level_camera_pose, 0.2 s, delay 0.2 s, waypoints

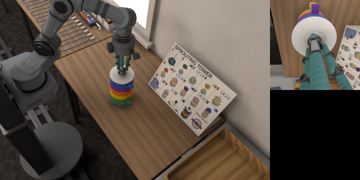R 2 844 751, 0 100 0, 10 0 99, 31. Base. Camera 1092, 6 80 60, 100 -8 0
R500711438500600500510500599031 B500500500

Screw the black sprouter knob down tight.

R501711438500600500505500600038
